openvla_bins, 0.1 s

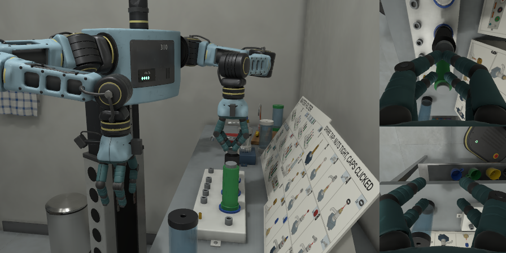R -152 143 716, 0 97 25, 15 -24 96, 46, tips 19 -31 131, 19 31 131, -19 31 131, -19 -31 131. L 118 51 934, 0 97 24, 99 4 -14, 0, tips 19 6 131, 19 -8 131, -19 -16 131, -19 10 131. Base. Camera 464, 0 -97 -24

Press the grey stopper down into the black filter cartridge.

128 128 128 128 128 128 106 128 128 128 128 128 128 128 128 128 128 128 128 128 131 129 128 128 128 0 128 128 128 128 128 128 128 128 128 128 127 128 128 128 128
